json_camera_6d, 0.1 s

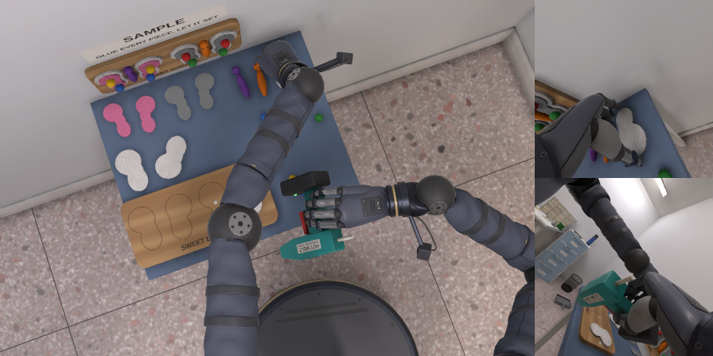R 96 75 1221, -71 8 70, -69 13 -72, 22, tips 16 27 124, 21 64 125, 4 63 125, -13 62 122, -28 60 109. L 37 -245 1419, 1 14 99, 48 87 -13, 64, tips 15 7 124, 15 -101 125, 6 -44 67, -10 -40 60, -21 -40 54. Base. Camera 2164, 0 -14 -99
{"right": {"position": [0.096, 0.075, 1.221], "rotation": [0.147, 0.989, 0.036, -0.686, 0.128, -0.716], "gripper": 0.022, "thumb": [0.016, 0.027, 0.124], "index": [0.021, 0.064, 0.125], "middle": [0.004, 0.063, 0.125], "ring": [-0.013, 0.062, 0.122], "little": [-0.028, 0.060, 0.109]}, "left": {"position": [0.037, -0.245, 1.419], "rotation": [0.880, -0.471, 0.062, 0.475, 0.870, -0.129], "gripper": 0.064, "thumb": [0.015, 0.007, 0.124], "index": [0.015, -0.101, 0.125], "middle": [0.006, -0.044, 0.067], "ring": [-0.010, -0.040, 0.060], "little": [-0.021, -0.040, 0.054]}, "base": [0.000, 0.000, 0.000]}

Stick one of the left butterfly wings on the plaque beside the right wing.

{"right": {"position": [0.096, 0.075, 1.220], "rotation": [0.146, 0.988, 0.038, -0.685, 0.129, -0.717], "gripper": 0.007, "thumb": [0.016, 0.061, 0.111], "index": [0.021, 0.049, 0.120], "middle": [0.004, 0.055, 0.121], "ring": [-0.012, 0.057, 0.120], "little": [-0.027, 0.060, 0.108]}, "left": {"position": [0.036, -0.246, 1.408], "rotation": [0.882, -0.467, 0.065, 0.471, 0.873, -0.128], "gripper": 0.049, "thumb": [0.015, -0.003, 0.126], "index": [0.015, -0.094, 0.127], "middle": [0.006, -0.044, 0.065], "ring": [-0.010, -0.041, 0.058], "little": [-0.021, -0.041, 0.053]}, "base": [0.000, 0.000, 0.000]}
